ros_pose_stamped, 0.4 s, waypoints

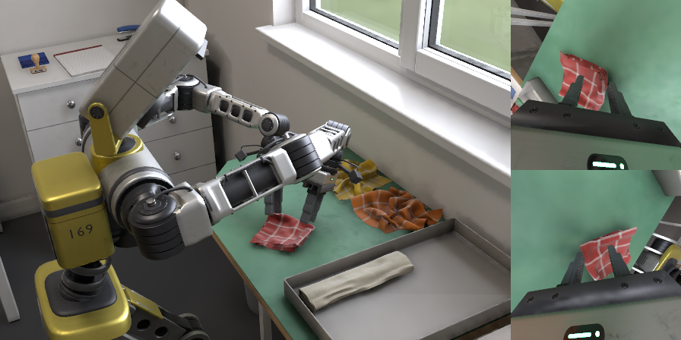R 455 -34 36, -46 -18 -87, -67 -57 47, 44. L 396 37 38, -26 -42 -87, 68 56 -48, 44. Base. Camera -143 -1078 875, 35 79 -50, 90 -43 -5
right_pose: {position: {x: 0.4553, y: -0.0338, z: 0.0359}, orientation: {x: 0.869, y: -0.425, z: -0.173, w: 0.187}}
right_gripper: {position: 0.0439}
left_pose: {position: {x: 0.3961, y: 0.0368, z: 0.0377}, orientation: {x: -0.394, y: -0.883, z: 0.254, w: 0.035}}
left_gripper: {position: 0.0443}
base: {forward: 0.0000, left: 0.0000, turn_left: 0.000}

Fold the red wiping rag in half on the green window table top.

right_pose: {position: {x: 0.4759, y: -0.0163, z: 0.0511}, orientation: {x: 0.887, y: -0.426, z: -0.138, w: 0.114}}
left_pose: {position: {x: 0.4168, y: 0.0535, z: 0.0529}, orientation: {x: -0.407, y: -0.896, z: 0.180, w: 0.000}}
